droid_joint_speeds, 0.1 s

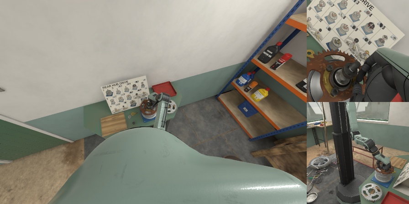R joints 25 11 90 26 -74 -46, 601 -135 143, 0 -1 -100, 94 33 0, 0, tips 23 41 128, 25 68 131, 8 52 85, -14 48 75. Torso joints 826. Base. Head -14 58. Camera 97 -17 993, 52 -13 -84, -24 -97 0

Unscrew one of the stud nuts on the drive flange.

[0.11, 0.40, -0.56, 0.46, -0.64, -1.38, 1.00, 0.000, 0.000, 0.000, 0.000, 0.000, 0.000, 0.002, 0.000, -0.010, 0.000, 0.005, -0.011, 0.000, 0.000, 0.000, 0.00, 0.00, 0.00]
